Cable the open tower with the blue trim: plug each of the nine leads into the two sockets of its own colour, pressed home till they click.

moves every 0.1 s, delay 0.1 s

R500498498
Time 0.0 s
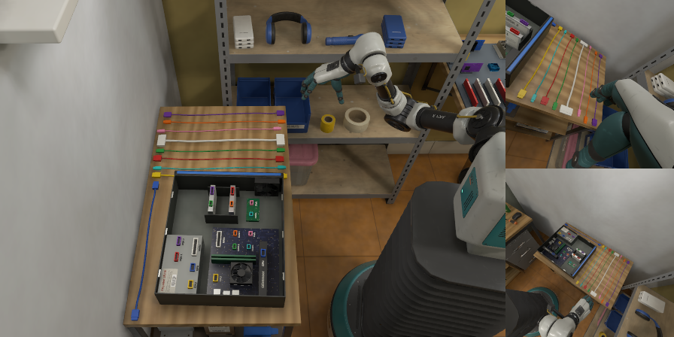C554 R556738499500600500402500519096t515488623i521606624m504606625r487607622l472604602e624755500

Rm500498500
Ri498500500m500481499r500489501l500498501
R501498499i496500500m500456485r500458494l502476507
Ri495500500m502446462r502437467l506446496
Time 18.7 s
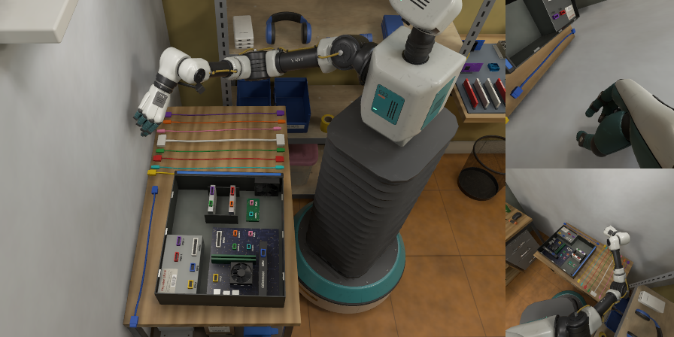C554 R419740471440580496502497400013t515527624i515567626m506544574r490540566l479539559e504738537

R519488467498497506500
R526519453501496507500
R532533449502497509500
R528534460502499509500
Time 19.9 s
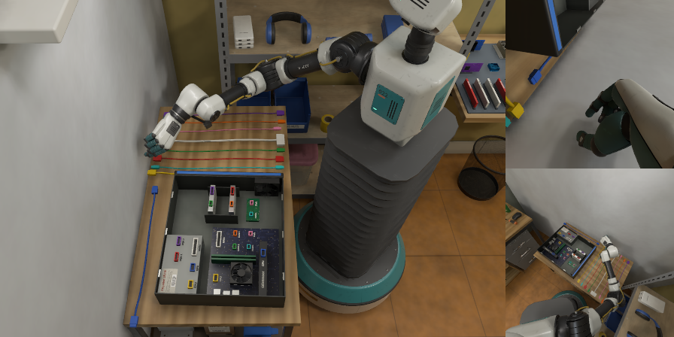C554 R416771472419558499500497400013t515527624i515567626m506544574r490540566l479539559e517752543

R502540499
R502527499
R502512499
hold
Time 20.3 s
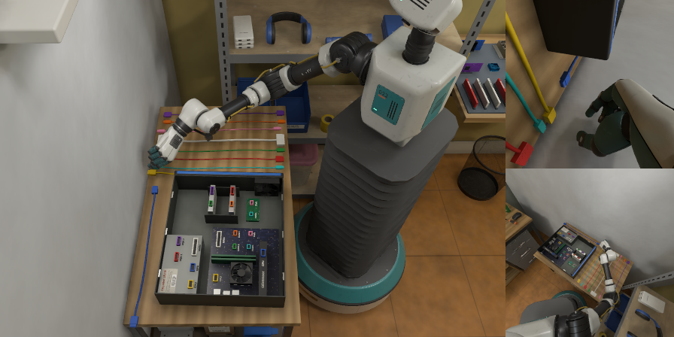C554 R416787473419558499499497400013t515527624i515567626m506544574r490540566l479539559e522759539

hold
R506504500500500499500t500502500i500497500
R511510499500500497500t500505500i500494500
R516517499501500495500i500494500
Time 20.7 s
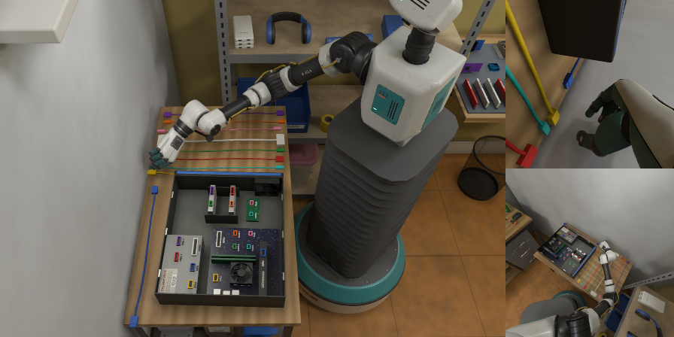C554 R417789473419559499499497400011t515528624i515566626m506544574r490540566l479539559e522760539

R516520499501500495500t500502500i500498500
R511521499500500496500t500506498i501493498
R504519500t499502500i500499500
R499515499t500506498i501493498m500500499r500500499l500500499
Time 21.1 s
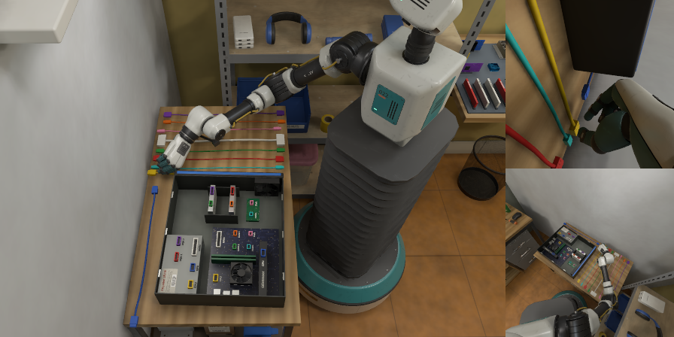C554 R422797473423564499499498400002t515534624i516558625m506544574r490540566l479539559e526763538

R499511499t501511497i502488496m500500497r500500497l500500497
R500505499t500498501i500502501m500500501r500500501l500500501
R501500499501500500500i499508502
Rt499493502i498509502m500500502r500500502l500500502
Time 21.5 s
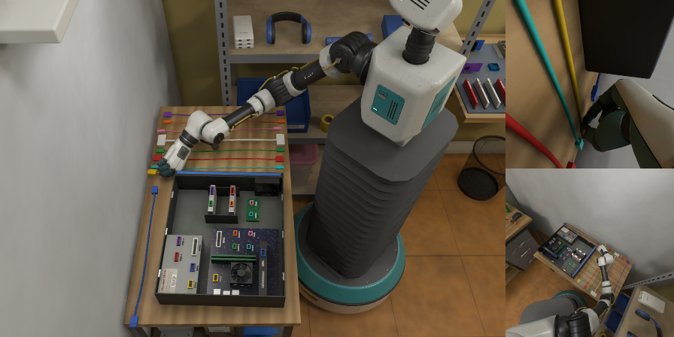C554 R421802472423564499499498400000t515538623i516555625m506543573r490540565l478539559e526764536

Ri499503501
Rt500499500
Ri500499500
Rt500501500
R501497501
hold
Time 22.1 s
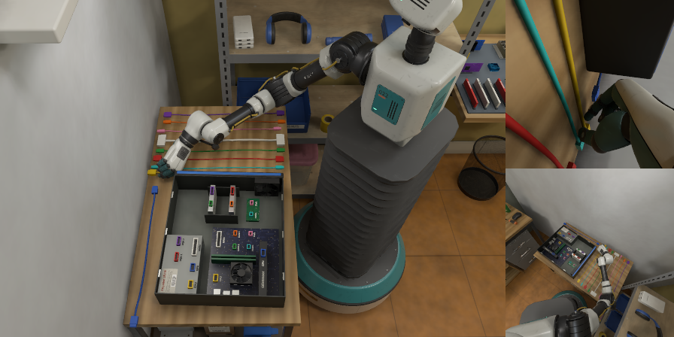C554 R421802472423564500499498400004t515533624i516560626m506544575r490540566l478539560e526764535

hold
hold
R501499499499500500500
Rt500495500i499506500
R501499499t500488500i499512500
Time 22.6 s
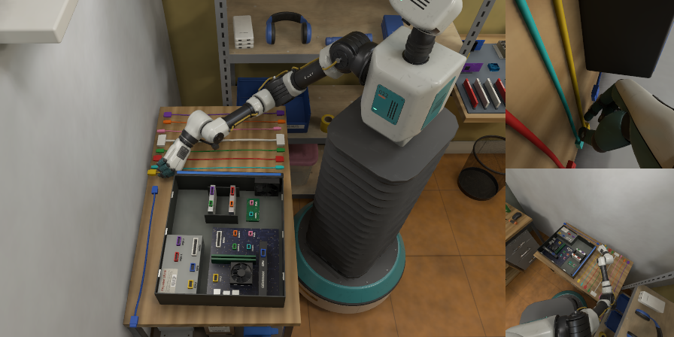C554 R421802473423564499499498400003t515533624i516560626m506544575r490540566l478539560e526764536

hold
Ri500507500
Rt501496500
Rt501497500
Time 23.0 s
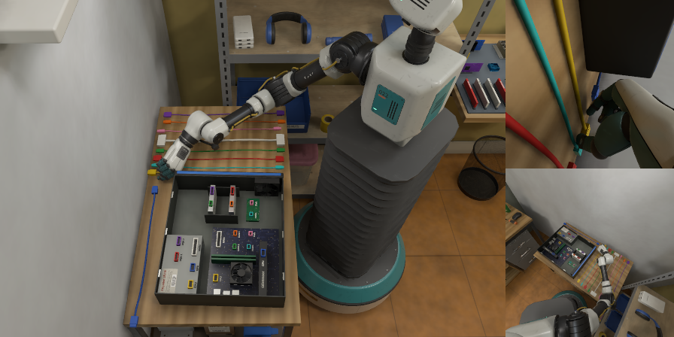C554 R421802472423564499499497400020t514523624i515571626m506544575r490540566l478539560e526764535

Rt501497500
hold
hold
R502498502
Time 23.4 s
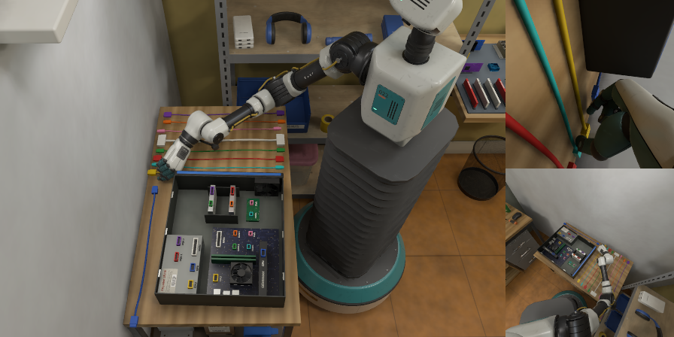C554 R421802472423564499499497400022t514521624i515572626m506544575r490540566l478539560e526764535

R501498505
R496498503
R490498500t501504500i500496499
R487499497t501506499i501493498m500500499r500500499l501500499
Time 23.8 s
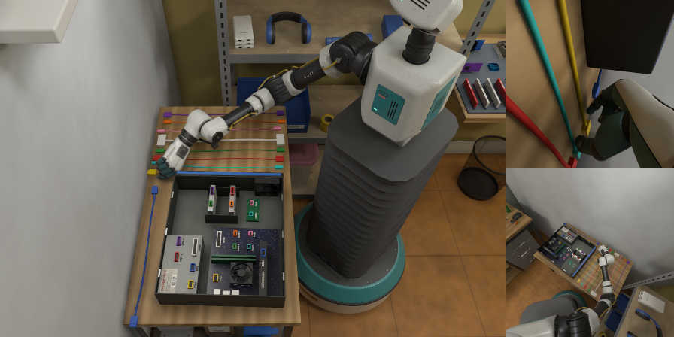C554 R420802474423564499499497400023t515520624i515572626m506544575r490540566l478539560e526764536

R487499496t501514497i502485496m500500497r500500497l501500497
R493498497t502521494i503480494m500500497
R498498498t502520494i502482494m500500497r500500497l501500497
R501498500t501511498i500492498m500500497r500500497l501500497
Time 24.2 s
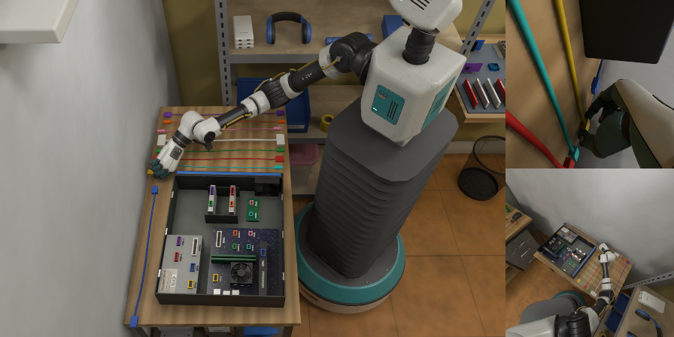C554 R415802472423564499499497400007t515530622i517560623m507543571r490540564l479539557e523763531

Rt501503500i500499500m500500497r500500497
Rm500500497r500500497l500500498
Rt501501500i501499500m500500497r500500497l500500498
Rt500502500i500497500m500500497
Rt500501500i500498500m500500497r499501499l500501499
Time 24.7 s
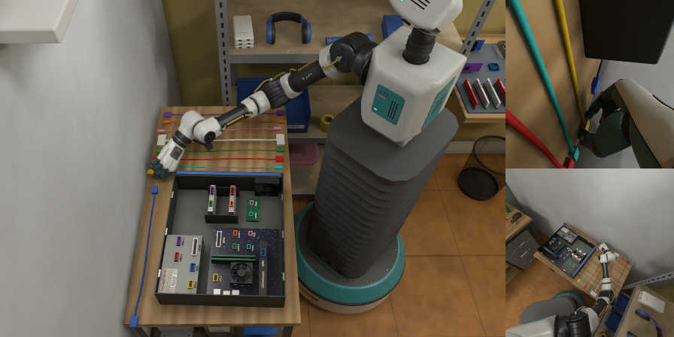C554 R415802472423564499499497400008t515530623i516562624m507544567r491539559l479539553e523763531

R500499500t500501500i499500500m500501499r499502500
Rt500500501m500500501l500501501
Rt500499501i499501501m500500503r500501502l500500502
R501500499m500500503l500500502
Rt501502499i500498500m500500504r500500503l500499502
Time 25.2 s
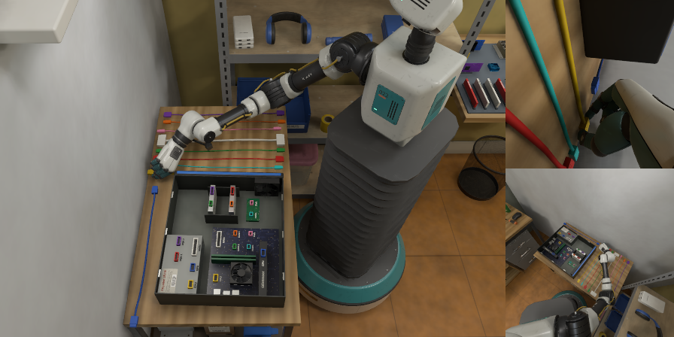C554 R415802473423564499499498400009t514529624i515563624m507544566r490541559l479540554e522763531

Rt502510498i502490498m500500502r500500501
R501499500t503518495i503483495m500500499r500500499l501500500
Rt504522493i504479492m500500497r500500497l501501498
Ri504479491
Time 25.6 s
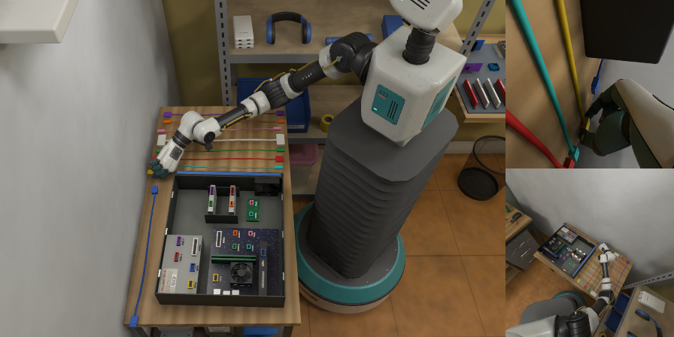C554 R415802472423564499499497400006t514531624i516561625m507544569r490541561l478540556e522763531

Rt502521493i503477491m500500497r500501497l500501498
Ri502478491m500500497l500501498
Rt503522492r500501498
Rm500501498l500501498
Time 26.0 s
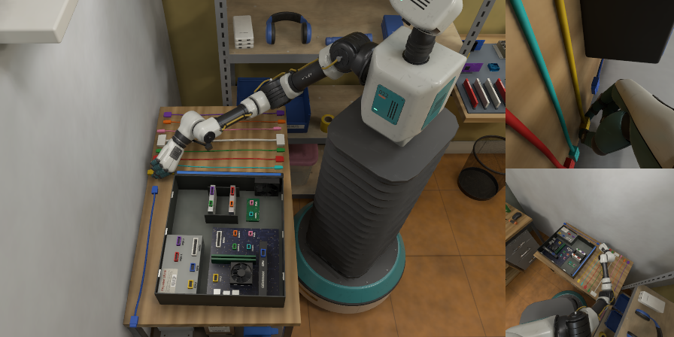C554 R415802472423564499499497400006t514531624i516560625m507544565r490542558l478541553e522763531

R501498500500500500500
Rr499501499
R502498500
R502495500501500499500
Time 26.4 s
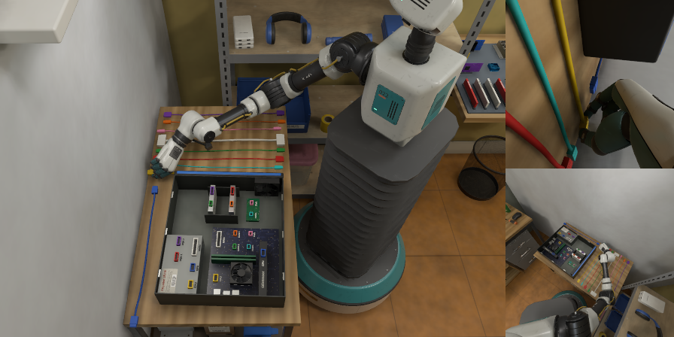C554 R415801472423564499499497400006t514532624i519561625m507545563r490542556l478542551e522763531

R502491500
R501486499t506521492i501478490
R502484500
R502486500
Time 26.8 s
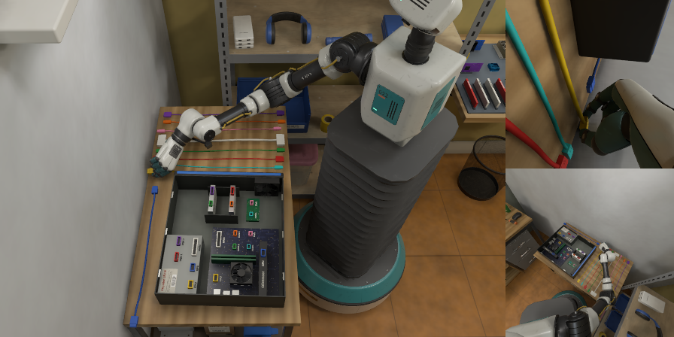C554 R415799472423564499499498400005t513532623i521560625m507545563r490543556l478542551e522762532

R501492500i496477490
Rt508520493
hold
Rt505522492i504479492
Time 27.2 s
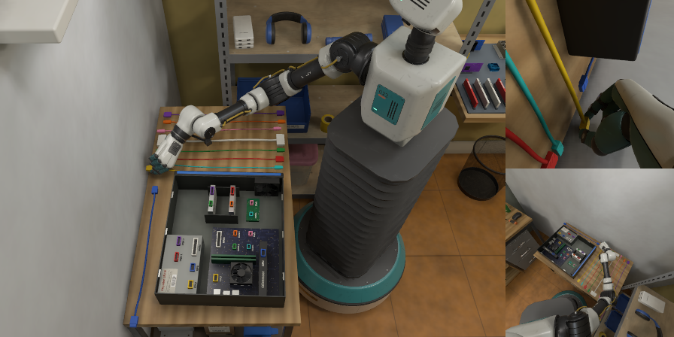C554 R415796472423564499499498400006t516531624i515560625m507545563r490543556l478542551e521761533

hold
Rt500523492
R503492500
R505483501
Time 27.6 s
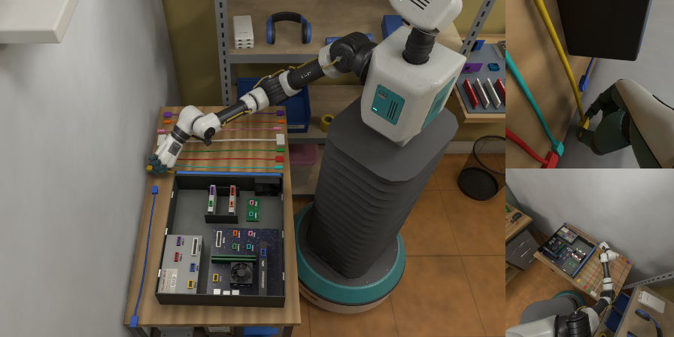C554 R415796472423564499499498400006t519531624i516560625m507545563r490543556l478542551e521761533

R508471502499501498500
R511462501499502496500t500521492i503478490
R513456499498506490500
R513459497497511482500
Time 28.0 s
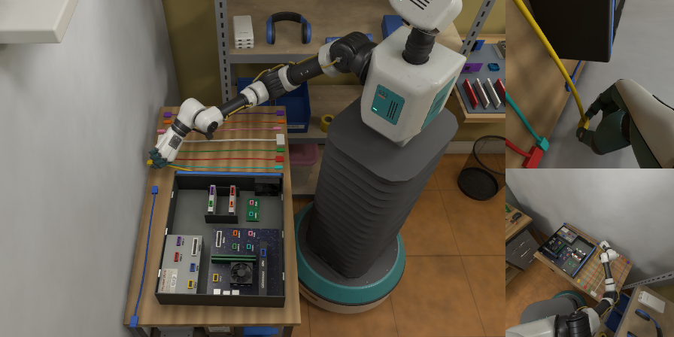C554 R417786473425566500498497400006t518532624i515560625m507545563r490543556l478542551e520758539

R512462498496515478500
R512467500497516479500
R511473502498514482500t500522492i504479491
R509478503498511487500
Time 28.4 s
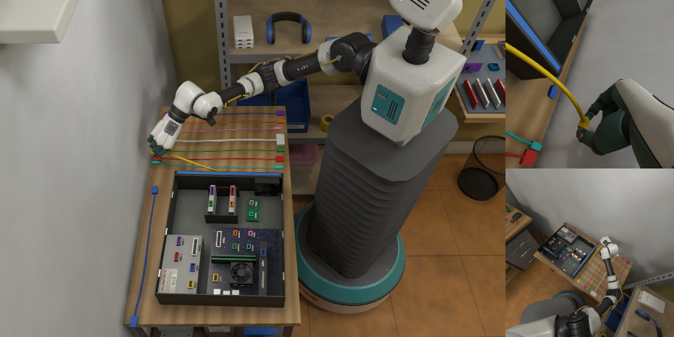C554 R423772473446584508478496402006t517531624i516560625m507545563r490543556l478542551e514752539

R507486503499507492500
hold
R502497500
hold
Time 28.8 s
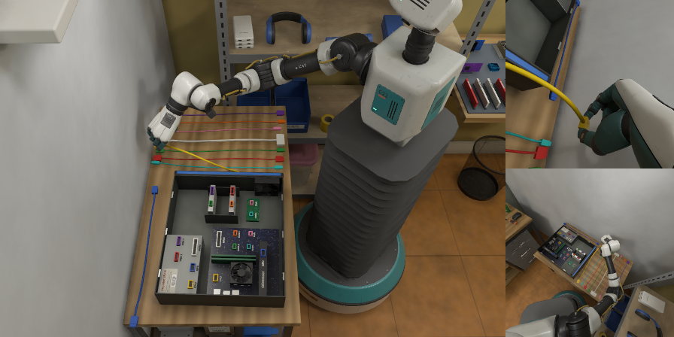C554 R426767474459590512467498405006t515531624i517560625m507545563r490543556l478542551e511749537

hold
hold
hold
R502499499
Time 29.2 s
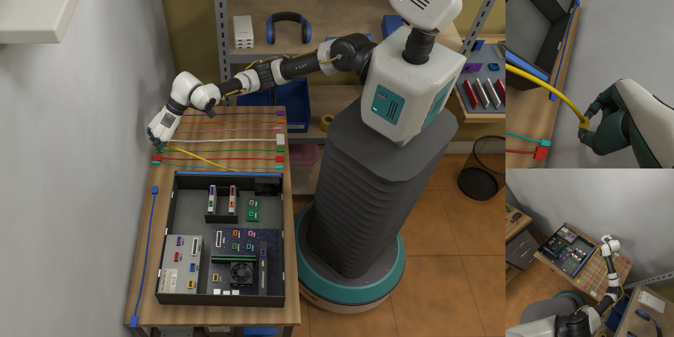C554 R426767474459590512468498405006t515531624i517560625m507545563r490543556l478542551e511749537

hold
hold
hold
hold
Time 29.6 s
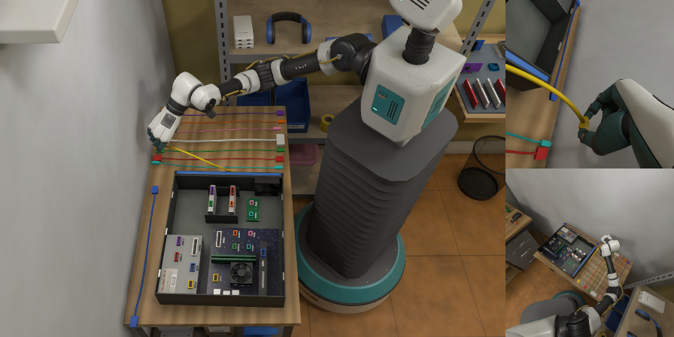C554 R426767474459590512468498405006t515531624i517560625m507545563r490543556l478542551e511749537

B502501505
B505503516
B509506531
B514509545
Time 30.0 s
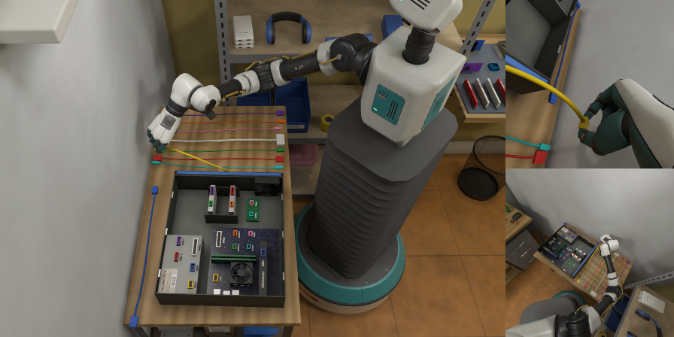C554 R426767470458590511469498405006t515531624i517560625m507545563r490543556l478542551e510749534

B518512557
B521515566
B522516573
B523517577
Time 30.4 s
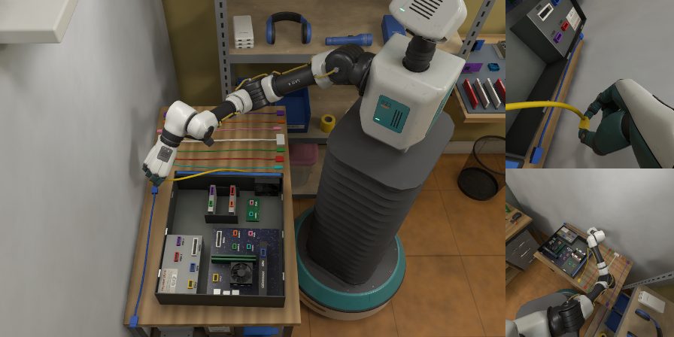C554 R429767434457590505484498401006t514531624i517560625m507545563r490543556l478542551e502749510

B523517577
B523516573
B520514567
B517512558
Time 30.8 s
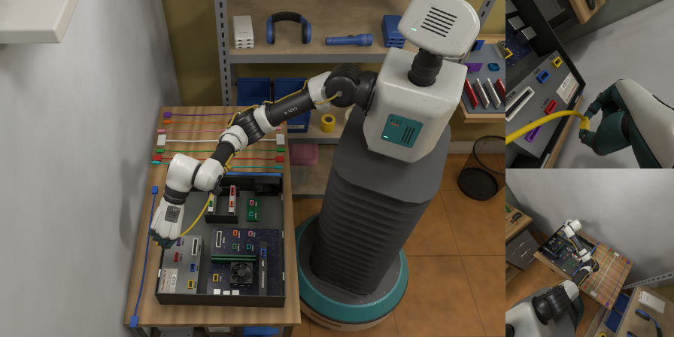C554 R442767383457590496506498400006t513531624i517560625m507545563r490543556l478542551e497749474

B514510546
Rt506522492 B511507532
B506503519
Rt513529491i501490496
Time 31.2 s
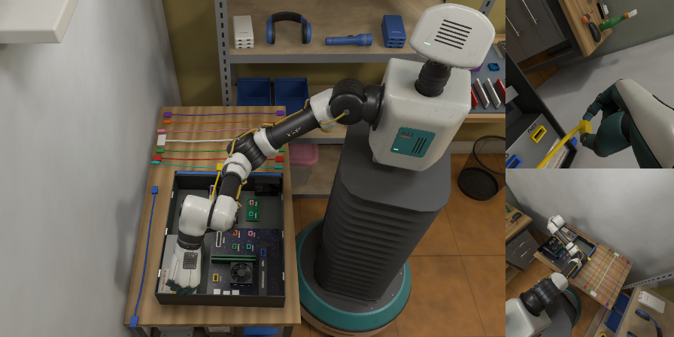C554 R457767354458590490520499402008t508526624i518553622m507545563r490543556l478542551e498749452

Ri500493497
hold
hold
Rt513532490i500494498
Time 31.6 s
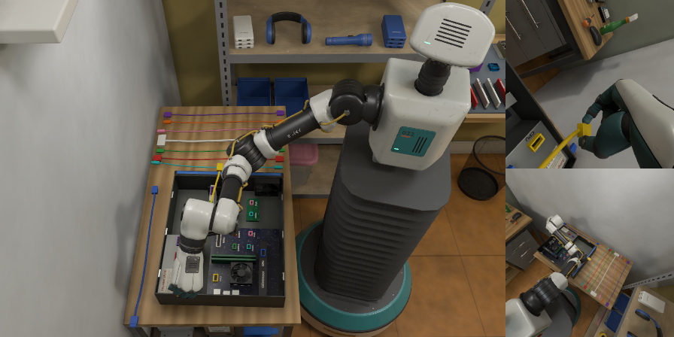C554 R457767353458590490521499402010t510523625i518551622m507545563r490543556l478542551e498749450

hold
hold
hold
R497499500501502496500
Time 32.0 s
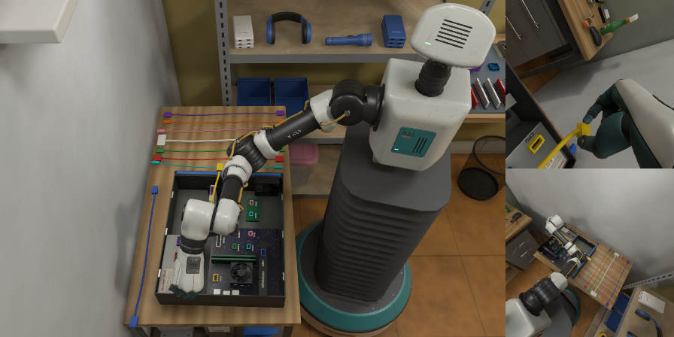C554 R458767353458590490521499402011t512523625i517552622m507545563r490543556l478542551e498749450

R493499502503504492500
R488496504504507486500t513533490i501495498
R486494506504508481500
R485489509504509477500
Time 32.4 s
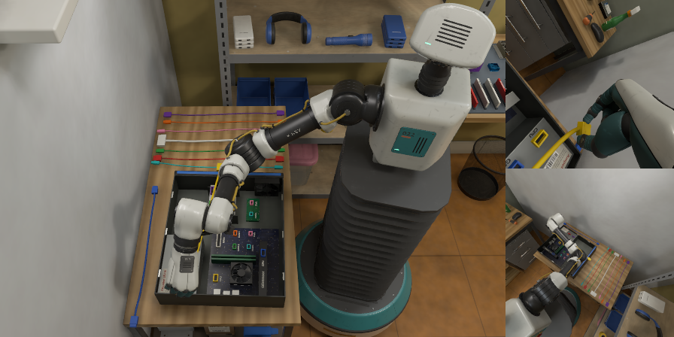C554 R455768355468594495517501401010t513524625i517553623m507545563r490543556l478542551e496746449

R487484511503510474500t509530489i501490496
R491478512502510472500
R495475513500508472500i502486495
R500477512499506473500
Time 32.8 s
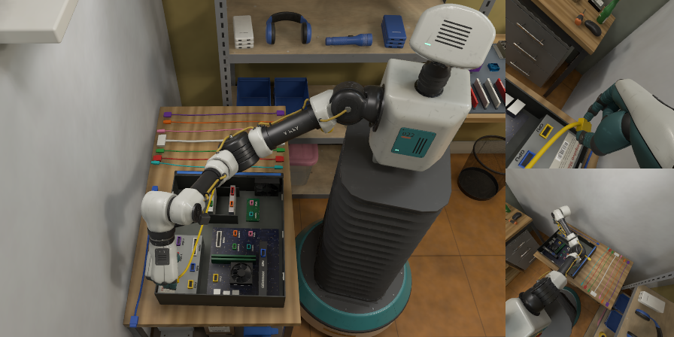C554 R451763360502600503505503400008t516528625i516558624m507545563r490543556l478542551e492737444

R504482511498505477500
R507496507498503485500t506526490i502483493
R508507504499501493500
R506509501500500497500
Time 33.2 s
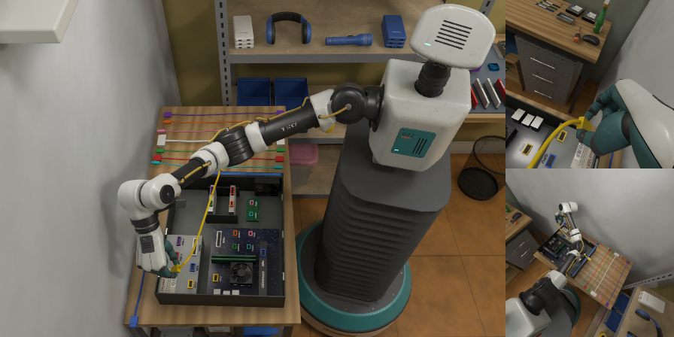C554 R452758364532595500499500400007t517530624i516559625m507545563r490543556l478542551e489731445

hold
R502498500
R502498501
Rt504525491i503482493
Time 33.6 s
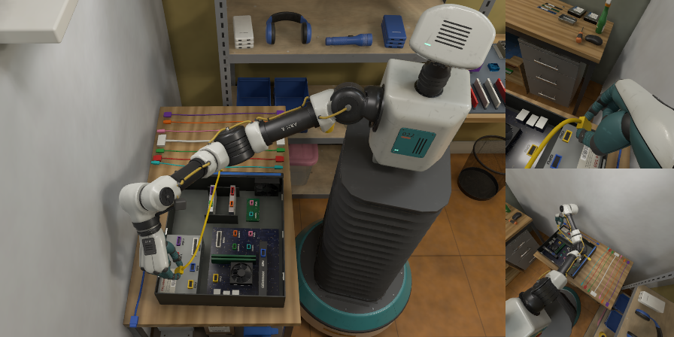C554 R453760364534594500499500400007t517530624i516559625m507545563r490543556l478542551e489732445

hold
hold
hold
R501507500500502497500
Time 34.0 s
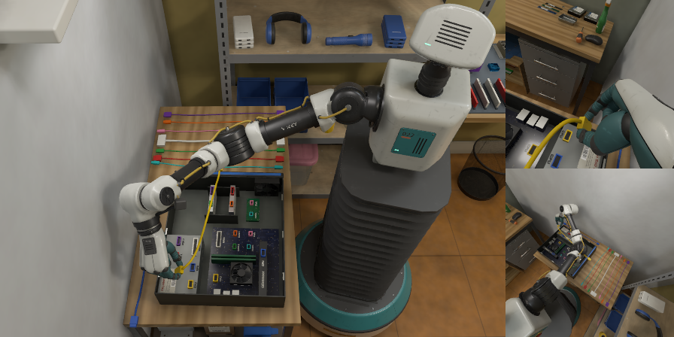C554 R454760364534594500499500400007t517530624i516559625m507545563r490543556l478542551e489732446

R501517500500503494500
R501524501500503493500t503525491
R501523501500503493500
R501522501501503493500
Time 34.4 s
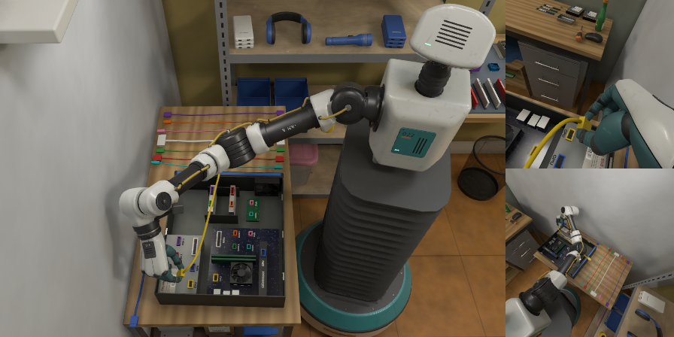C554 R454767364540591499496500400007t517531624i516560625m507545563r490543556l478542551e490734444

R502521501501502493500
R502515501
R501508501500501499500i503480492
R501501501
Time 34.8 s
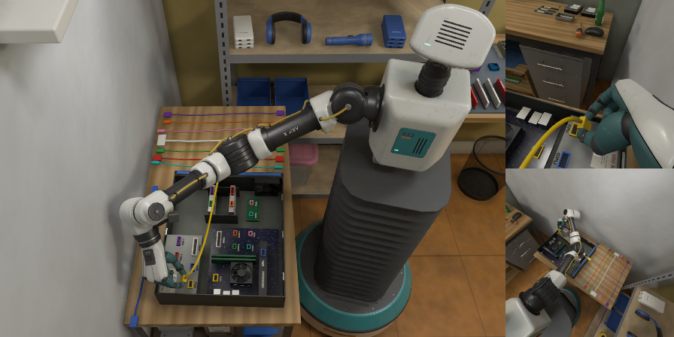C554 R454776364548587498494501400006t516531624i516560625m507545563r490543556l478542551e492736440

hold
hold
hold
Rt503524491i504480492
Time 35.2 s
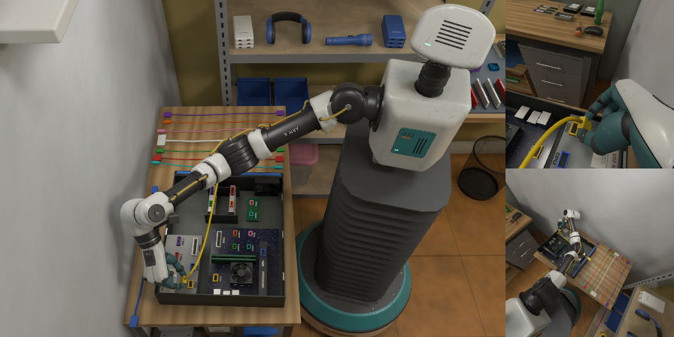C554 R454777364548588498493501400006t516531624i515560625m507545563r490543556l478542551e492736440

hold
hold
R502497502
hold
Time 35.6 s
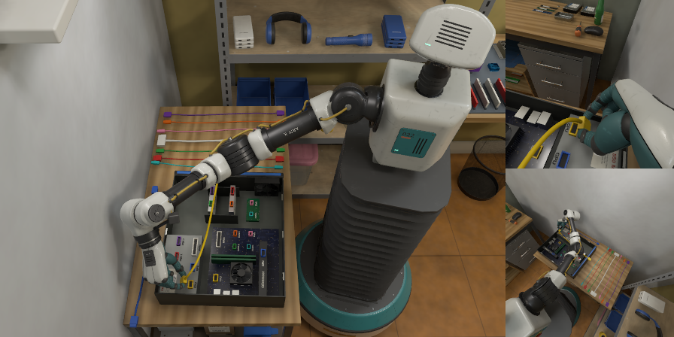C554 R454776364548588498493501400006t515531624i518560625m507545563r490543556l478542551e492736440

hold
R502498501
hold
R507499501500503500500
R516500502501507500500
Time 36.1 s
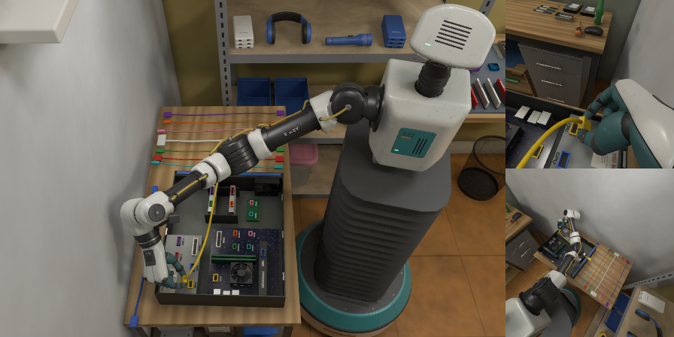C554 R454776364548588498493501400006t515531624i518560625m507545563r490543556l478542551e492736441

R523502503501509500500
R518500503500507500500
hold
R502498500
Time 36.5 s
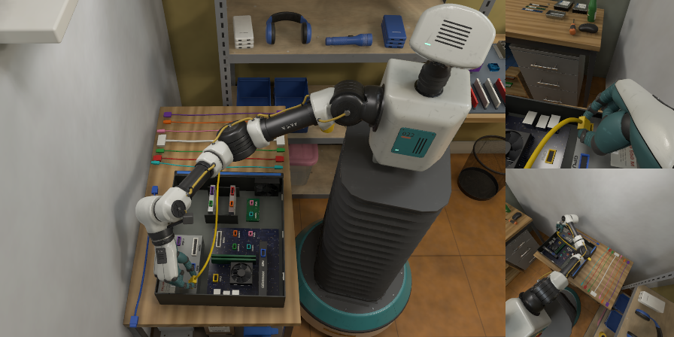C554 R460777365548588494483502402006t515531624i518560625m507545563r490543556l478542551e491737454

hold
hold
R501499500
R501500500
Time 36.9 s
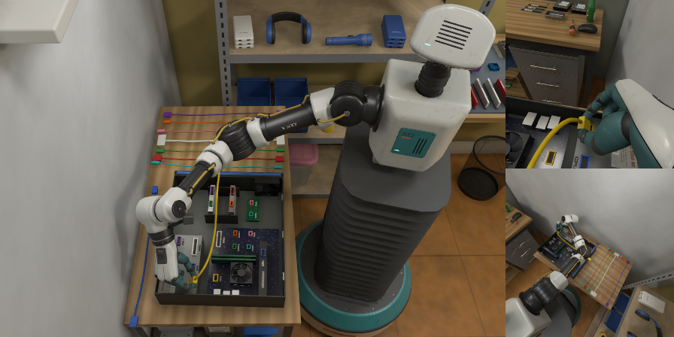C554 R460778365548588493483502402006t515531624i518560625m507545563r490543556l478542551e490737455

R501501500500499500500
R501503500
R500504500500500500500
R500505501
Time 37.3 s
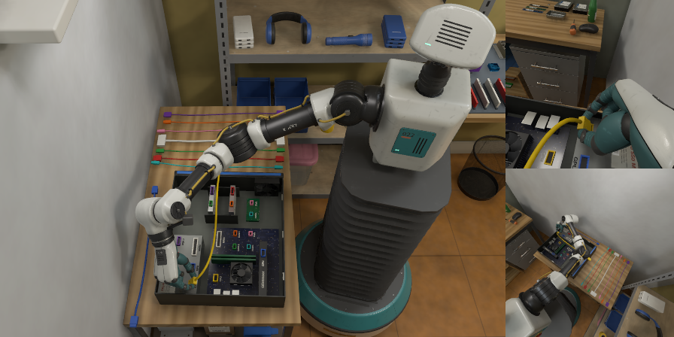C554 R460779364548587494484502401006t516531624i518560625m507545563r490543556l478542551e491738453

R499504501
R497504500
R496503500
R495503500
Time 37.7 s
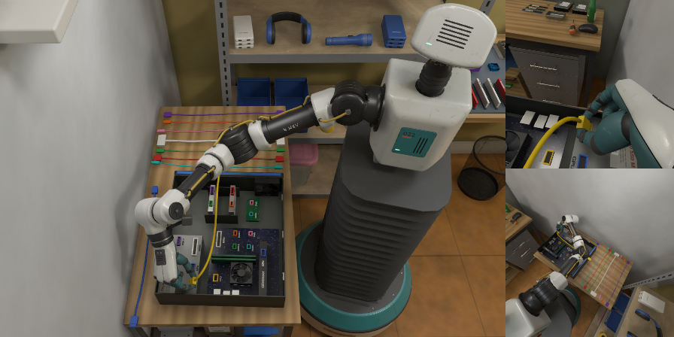C554 R459779364548587493483501401006t517531624i518560625m507545563r490543556l478542551e491738452

R495503501
R495504501
R496504501
hold
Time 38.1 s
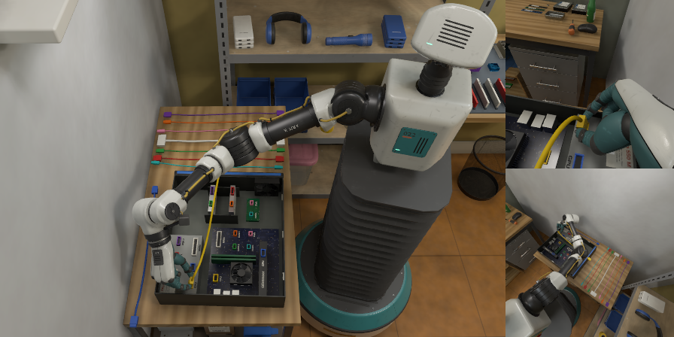C554 R458779364548587493484501401006t519531624i518560625m507545563r490543556l478542551e491738450

R499504500
hold
hold
R498502501498501501500t500528489i502476489
R496501501496501501500t501535483i504468483
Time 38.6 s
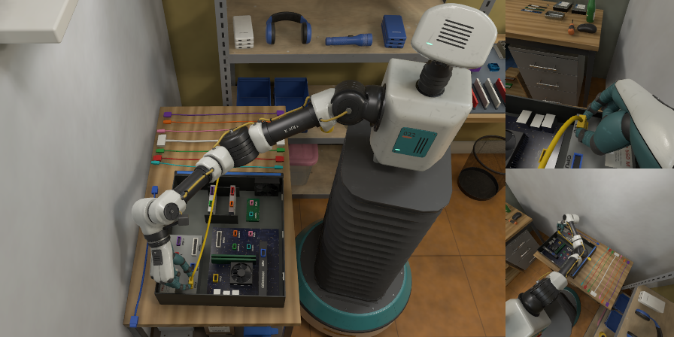C554 R457779365549587493484501401006t519531624i518560625m507545563r490543556l478542551e492738449

R495501501496500501500t501537482i505467482
R496502500
R497504500
R500506500
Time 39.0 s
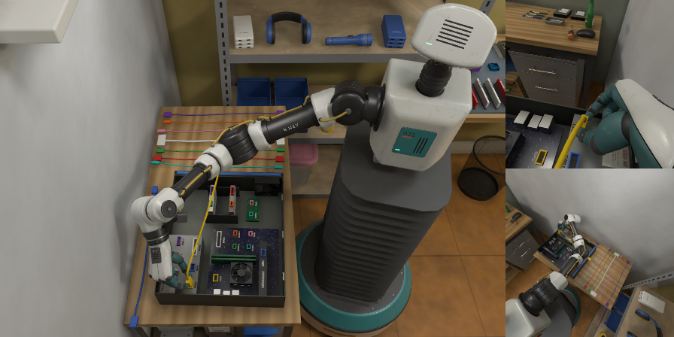C554 R456779365548587489484497401006t517532624i516560625m507545563r490543556l478542551e491738451

R501506501
R502507501t504538482i507465481
R502509500
R502511501
